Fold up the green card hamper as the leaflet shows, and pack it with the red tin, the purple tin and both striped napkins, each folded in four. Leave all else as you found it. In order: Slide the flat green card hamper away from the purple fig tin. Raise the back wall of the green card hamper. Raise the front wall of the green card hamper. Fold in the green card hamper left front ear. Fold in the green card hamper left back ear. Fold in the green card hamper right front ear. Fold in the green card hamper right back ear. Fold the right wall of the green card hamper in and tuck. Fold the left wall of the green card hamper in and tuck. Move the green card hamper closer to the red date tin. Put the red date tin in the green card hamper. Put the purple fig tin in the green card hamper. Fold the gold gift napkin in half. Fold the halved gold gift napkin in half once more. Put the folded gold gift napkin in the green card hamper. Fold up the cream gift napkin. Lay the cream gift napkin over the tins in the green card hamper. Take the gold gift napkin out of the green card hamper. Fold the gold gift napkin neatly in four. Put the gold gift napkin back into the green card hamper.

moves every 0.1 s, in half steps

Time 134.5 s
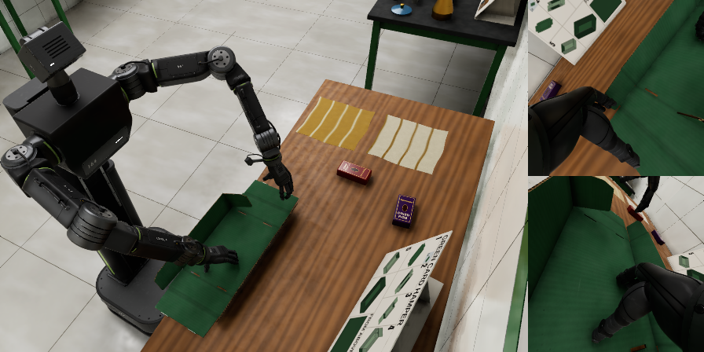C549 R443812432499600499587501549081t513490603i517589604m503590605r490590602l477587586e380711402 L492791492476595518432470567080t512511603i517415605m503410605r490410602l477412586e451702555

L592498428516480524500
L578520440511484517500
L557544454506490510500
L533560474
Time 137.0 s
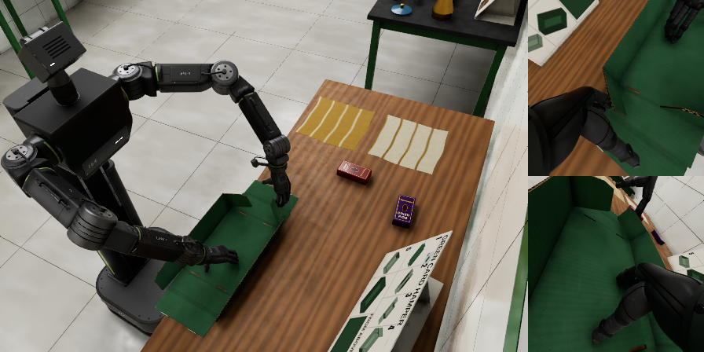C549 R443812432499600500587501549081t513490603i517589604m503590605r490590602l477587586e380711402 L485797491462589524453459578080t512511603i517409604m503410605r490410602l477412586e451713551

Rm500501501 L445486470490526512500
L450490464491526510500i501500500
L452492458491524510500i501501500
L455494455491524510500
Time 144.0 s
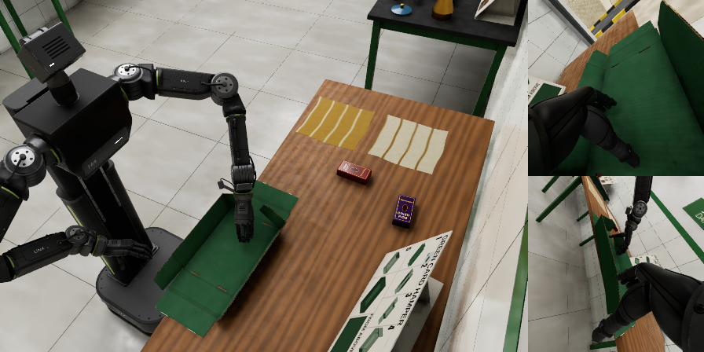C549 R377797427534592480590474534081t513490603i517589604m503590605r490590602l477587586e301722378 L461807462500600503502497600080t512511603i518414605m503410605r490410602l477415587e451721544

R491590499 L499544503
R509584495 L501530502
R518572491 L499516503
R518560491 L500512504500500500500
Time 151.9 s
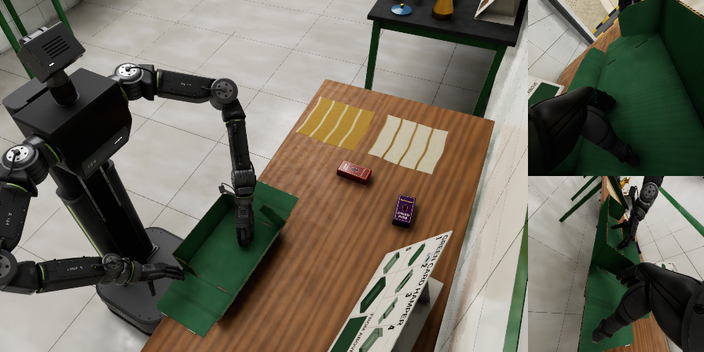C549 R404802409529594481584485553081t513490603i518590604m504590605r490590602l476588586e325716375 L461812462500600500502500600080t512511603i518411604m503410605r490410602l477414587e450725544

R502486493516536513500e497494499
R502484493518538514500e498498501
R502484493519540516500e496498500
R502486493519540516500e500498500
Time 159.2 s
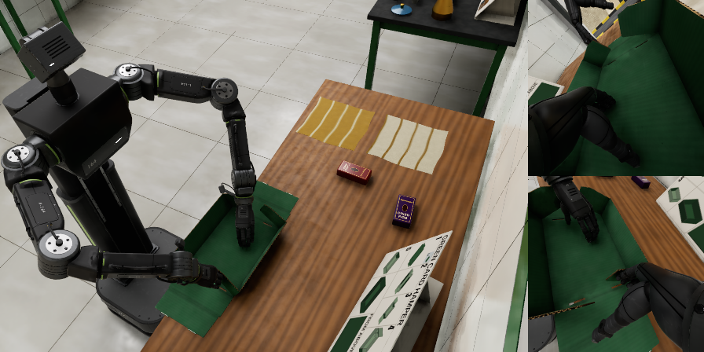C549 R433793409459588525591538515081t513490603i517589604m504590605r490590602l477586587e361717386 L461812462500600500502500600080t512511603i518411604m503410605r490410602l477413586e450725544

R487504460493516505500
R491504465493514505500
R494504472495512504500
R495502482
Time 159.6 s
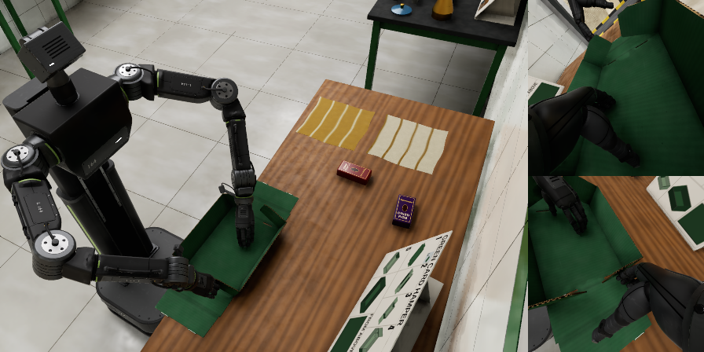C549 R431794403459588525591541506081t513490603i517589604m504590605r490590602l477586587e360715385 L461812462500600500502500600080t512511603i518411604m503410605r490410602l477413586e450725544

R496502491
hold
Lm499499500
hold
hold
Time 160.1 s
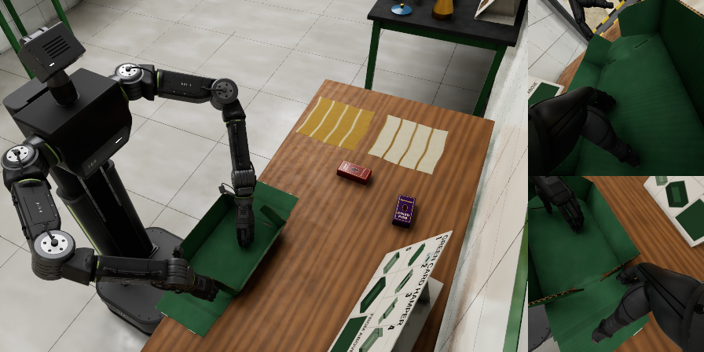C549 R431794402459588525591541504081t513490603i517589604m504590605r490590602l477586587e360715385 L461812462500600500502500600080t512511603i518411604m503410605r490410602l477413586e450725544

R490498502498498494500 L500502500511502500500
R477498502496494489500 L500494500517506500500
R461496504493492481500 L500482500525510499500m499499501
R446492506493488475500 L502472499532514499500
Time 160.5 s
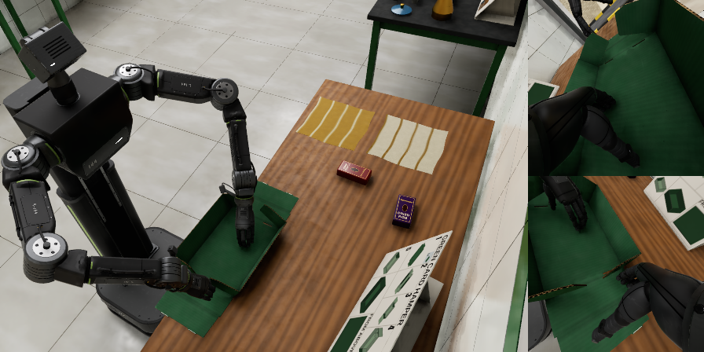C549 R427794402464591521593536506081t513490603i517589604m504590605r490590602l477586587e356714382 L461811462500600508506492600080t512511603i518411604m503409605r490410602l477413586e450724542

R433490509492486469500 L504462499537518496500
R423490512491484465500 L503456497538522494500m500501500
R417492519492484462500e400484470 L506458498538524492500m501501500
R418496525492484462500e396494476 L510464498535526491500
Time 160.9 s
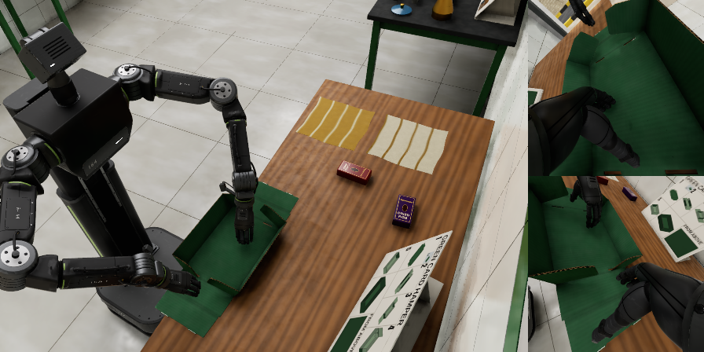C549 R416793403481597514598517512081t513490603i517589604m504590605r490590602l477586587e341711377 L462805462506596528516472595080t512511603i518411604m503410605r490410602l477413586e451718535

R420506537496484461500e399510483 L515470501533528492500
R422514547498486460500 L519476499532528490500
R422522558499486460500 L519478499532528490500
R422526564501486457500 L520478501532530488500
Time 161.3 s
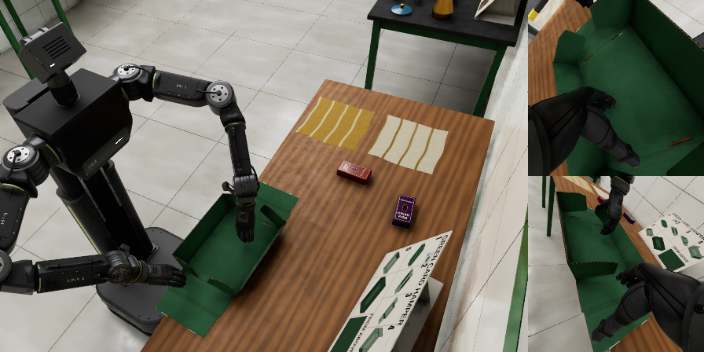C549 R405795410502599511598496519081t513490603i517589604m504590605r490590602l477586587e324714374 L466801463516589543528454584080t512511603i518411604m503410606r490410602l477413586e450715526

R425528567501488457500 L520478501532530488500
R427530567499488460500 L522480502530530489500e484486442
R433528560500488461500 L525484503527532487500
R439526553500490466500 L529488504525536488500
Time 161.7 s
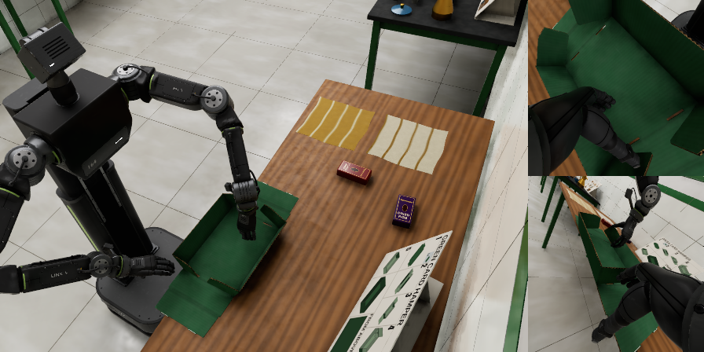C549 R395799420523597512593475526081t513490603i517589604m504590605r490590602l477586587e307725378 L470798463530580552538440570080t512511603i518411604m503410606r490410602l477413586e448713518

R445524547499492470500 L534496506522538490500
R453520539499492475500 L539500506515538490500
R463516531498494479500 L541504508512536491500
R471512524498496484500 L540506508508534493500
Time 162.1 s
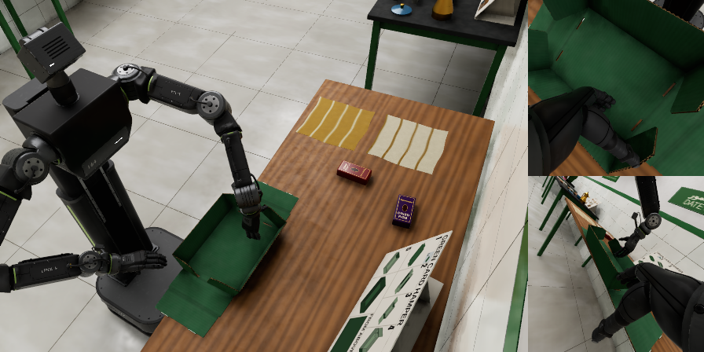C549 R388802426536593513588462530081t513490603i517589604m504590605r490590602l477586587e296732383 L477798464544573552548432555080t512511603i518411604m503410606r490410602l477413586e446714513

R480510516 L535506508508530493500
L528504506506526493500e495520498
hold
L508502503
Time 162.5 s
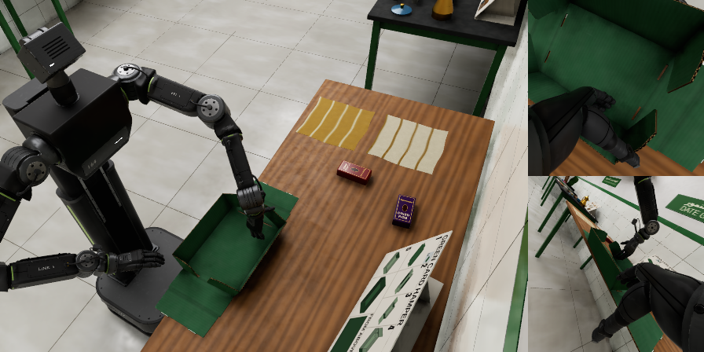C549 R386803427538592512586460530081t513490603i517589604m504590605r490590602l477586587e292735386 L481798464553570548553429547080t512511603i518411604m503410606r490410602l477413586e445717512

hold
L501500504500502500500
hold
hold
L499498503
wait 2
R497498503
L500498504
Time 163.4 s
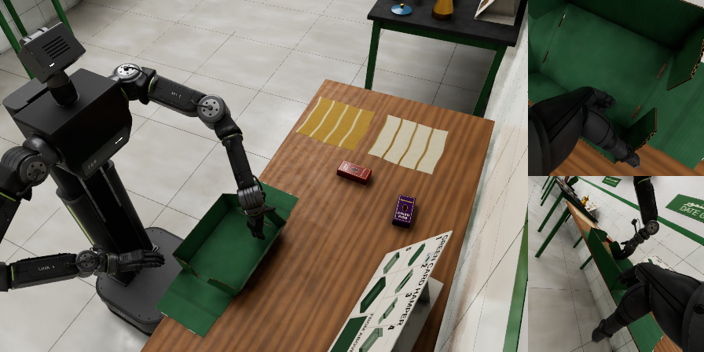C549 R386803427538592512586460530081t513490603i517589604m504590605r490590602l477586587e292735386 L482799464554570547553429546080t512511603i518411604m503410606r490410602l477413586e445717512

hold
hold
hold
hold
L498500505497506497500
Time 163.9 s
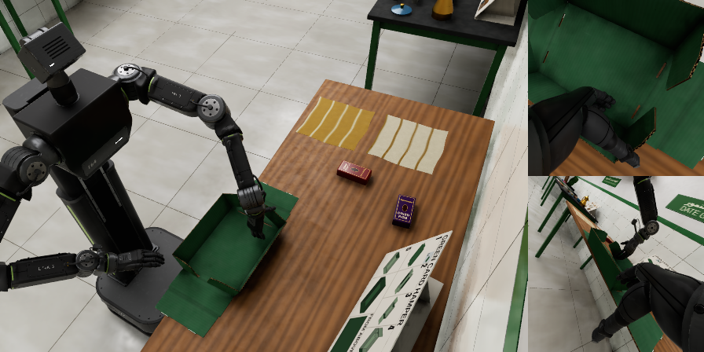C549 R386803427538592512586460530081t513490603i517589604m504590605r490590602l477586587e291735386 L482798464554570547553429546080t512511603i518411604m503410606r490410602l477413586e446717512

L496500506494514496500
L495500508489522494500
L494500511486526492500
L494500511484530491500
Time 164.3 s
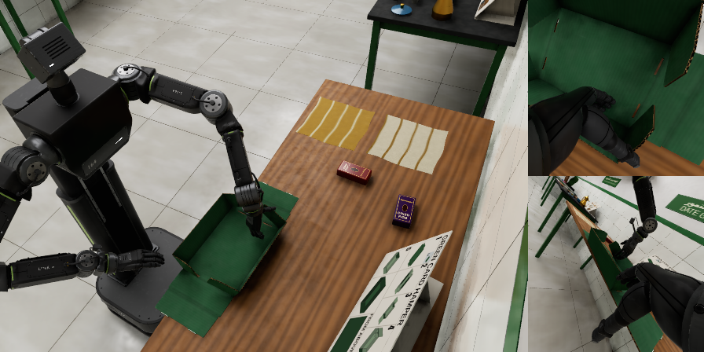C549 R386803427538592512586460530081t513490603i517589604m504590605r490590602l477586587e291735386 L482799465560570539555429544080t512511603i518411604m503410606r490410602l477413586e447715517

L494500511484534491500
L494500511484536491500
L494500511484536491500
L494502511486534491500e509488541
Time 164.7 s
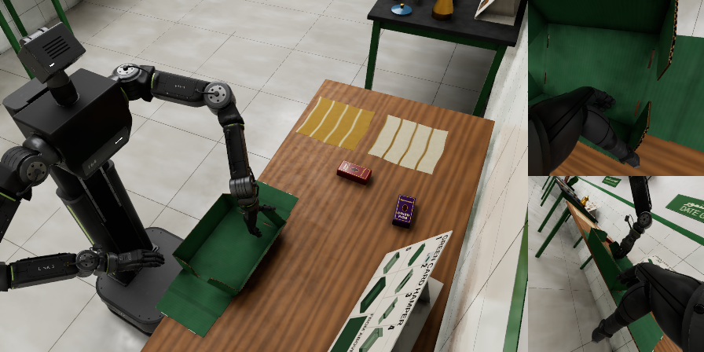C549 R386803427538592512586460530081t513490603i517589604m504590605r490590602l477586587e291735386 L481799465569570520559430539080t512511603i518411604m503410606r490410602l477413586e450713525

L494500511486532491500e508486538
L495500510486528492500
L495500510489524494500
L495502508489520494500
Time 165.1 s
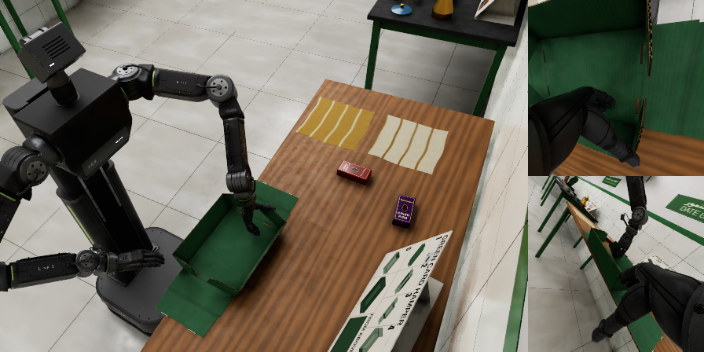C549 R386803427538592512586460530081t513490603i517589604m504590605r490590602l477586587e291735387 L481799466574567503562430534080t512511603i518411604m503410606r490410602l477413586e451711530

L496502506492516495500
L494506507495512498500
L492510507497506499500
L487512509
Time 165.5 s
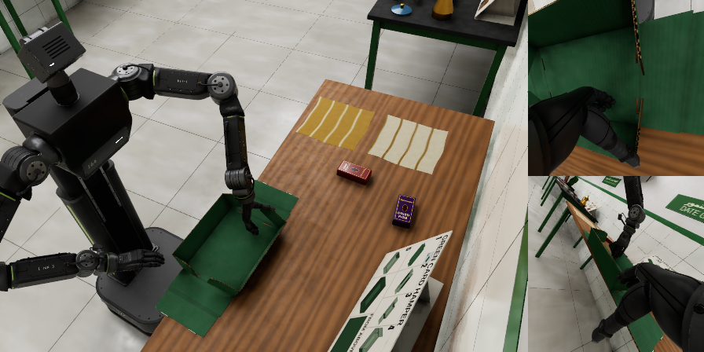C549 R386803427538592512586460530081t513490603i517589604m504590605r490590602l477586587e291735387 L480800467575565495563429532080t512511603i518411604m503410606r490410602l477413586e452712533

L485510510
L483508513
L482506513t501499500
L480508514
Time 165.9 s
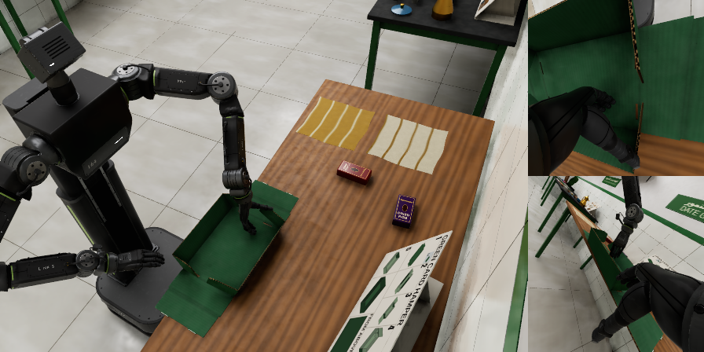C549 R386803427538592512586460530081t513490603i517589604m504590605r490590602l477586587e291735387 L478801468576565495563429532080t512511603i518411604m503410606r490410602l477413586e452712535

L480508514
L481510512
L481510512t501499501
L485514510
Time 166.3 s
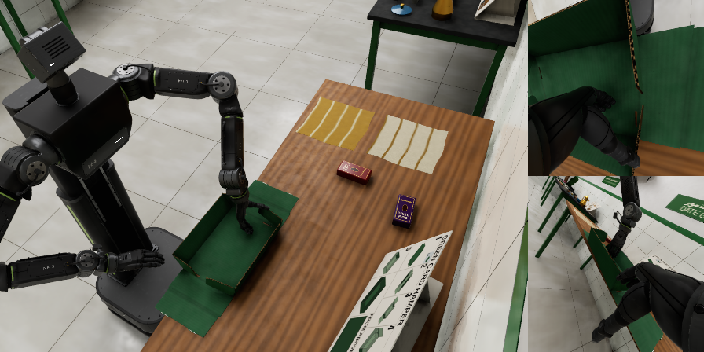C549 R386803427538592512586460530081t513490603i517589604m504590605r490590602l477586587e291735387 L475803470576565495563429532080t512511603i518411604m503410606r490410602l477413586e452713536

L488514509
Lt501498501
L498508505t501497501i501499500
Li502498500
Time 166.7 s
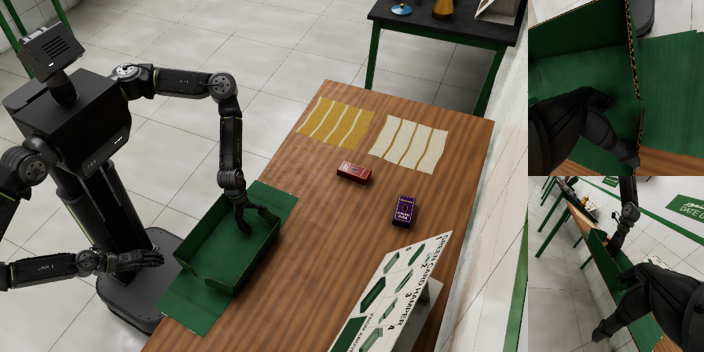C549 R386803427538591512586460530081t513490603i517589604m504590605r490590602l477586587e291735387 L473804470576565495563430532080t513512603i516415605m503410606r490410602l477413586e452714536

L501506504i503496500
Li503494498
Lt501497501i504493498
Li504492497
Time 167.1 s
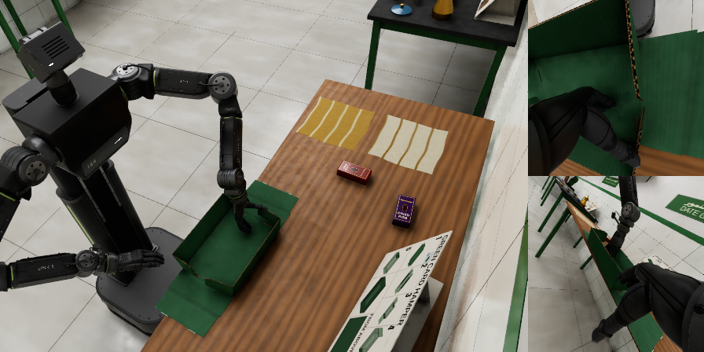C549 R386803427538591512586460530081t513490603i517589604m504590605r490590602l477586587e291735386 L473804470575565495563430533080t513511603i516416606m503410606r490410602l477413586e452714536

Re495506504 Li505491497
Re489512511 Li505490496
Re483518517 Li505489496
Re482520520
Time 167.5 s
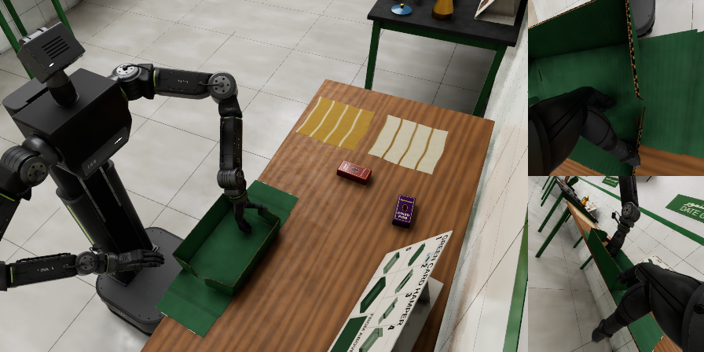C549 R386803427538592512586460530081t513490603i517589604m504590605r490590602l477586587e290737388 L473804470575565495563430533080t513511603i516415605m503410606r490410602l477413586e452714536

Re482520520 Lt500497500i506488495
Re482520520 Li506488495
Re483522522 Lt500497501i506487495
Re481524524 Lt500496501i506487494
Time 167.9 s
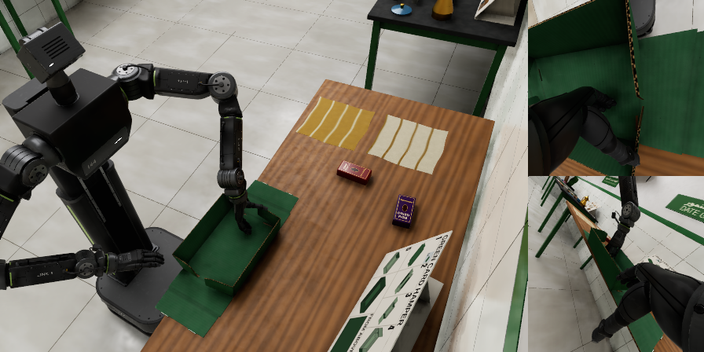C549 R386803427538591513586460530081t513490603i517589604m504590605r490590602l477586587e287740391 L474804470575565495563430533080t513510603i517414605m503410606r490410602l477413586e452714537

Re479526529 Li506486494
Re478532536 Lt500495501
Re472538545 Li507485493
Re470550561
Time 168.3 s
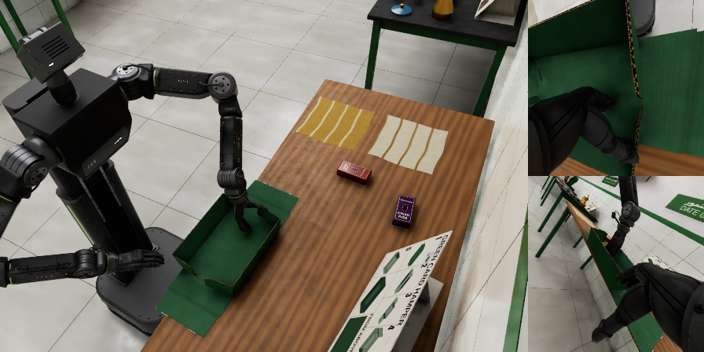C549 R386803427538592512587460530081t513490603i517589604m504590605r490590602l477586587e284744396 L474804470576565495563430533080t512508603i517414605m503410606r490410602l477413586e452714537

Re466564584 Lt501498500i507485493
Re464582612 Li507484493
Re473578613 Li507484492
hold
